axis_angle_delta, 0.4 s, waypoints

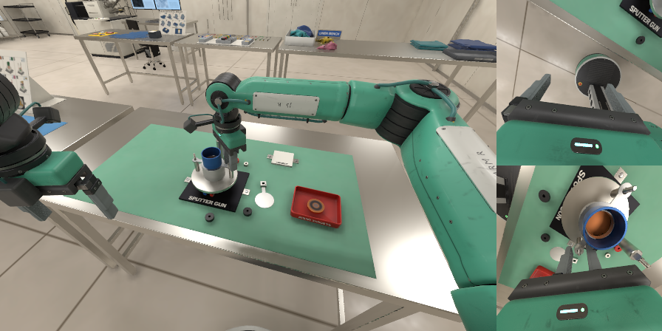R 566 37 120, -1 0 -100, 88 47 -1, 27. L 347 299 207, 0 0 -100, 0 -100 0, 110. Camera 138 -1 503, 74 -2 -68, -3 -100 0

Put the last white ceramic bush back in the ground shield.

right position: 0.8 -0.4 3.1; rotation: -0.01 0.01 -1.00 7.7
left position: 0.0 0.0 0.0; rotation: 0.65 -0.76 0.01 0.1
